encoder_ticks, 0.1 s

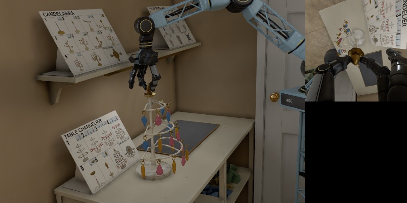R joints 42 42 27 69 -18 73 62, 774 -358 442, -1 1 -100, 22 -97 -1, 22, tips 0 -26 176, 30 94 176, 0 20 177, -30 95 176. Torso joints 653. Base. Camera 1506 1059 788, -45 -85 -26, -88 48 -5
2525,2529,2358,2836,1840,2884,2751,22,0,-26,176,30,94,176,0,20,177,-30,95,176,653,0,0,2048

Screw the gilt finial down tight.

2496,2517,2302,2842,1875,2871,3001,8,0,-18,173,30,95,176,0,10,174,-30,95,176,653,0,0,2048
